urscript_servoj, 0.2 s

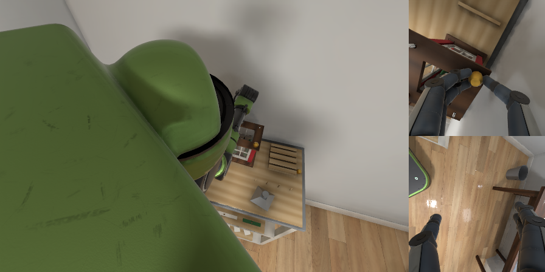R joints 21 -21 111 0 -105 0, 339 -316 111, 40 -15 -90, 85 -31 43, 126, tips 0 -75 146, 12 74 147, -12 74 147. L joints 42 21 80 -18 -68 -150, 484 621 209, -2 -5 -100, 34 94 -6, 17, tips 0 17 145, 12 -17 146, -12 -16 146. Torso joints 842. Base. Head 68 55. Camera 60 69 998, 22 54 -82, 93 -38 0
servoj([0.3591, -0.3649, 1.9363, -0.0005, -1.8281, -0.0080]) # right
rq_move(0) # right
set_thumb([0.000, -0.075, 0.146]) # right
set_index([0.012, 0.074, 0.147]) # right
set_middle([-0.012, 0.074, 0.147]) # right
servoj([0.7325, 0.3727, 1.3901, -0.3087, -1.1954, -2.6241]) # left
rq_move(220) # left
set_thumb([0.000, 0.017, 0.145]) # left
set_index([0.012, -0.017, 0.146]) # left
set_middle([-0.012, -0.016, 0.146]) # left
set_torso([0.842])
set_base([0.000, 0.000, 0.0000])
set_head([1.1813, 0.9522])

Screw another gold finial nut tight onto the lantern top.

servoj([0.3584, -0.3632, 1.9343, -0.0004, -1.8281, -0.0074]) # right
servoj([0.7216, 0.3798, 1.3812, -0.3876, -1.2246, -2.4770]) # left
rq_move(222) # left
set_thumb([0.000, 0.018, 0.145]) # left
set_index([0.012, -0.018, 0.146]) # left
set_middle([-0.012, -0.017, 0.146]) # left
set_base([0.000, 0.000, 0.0002])
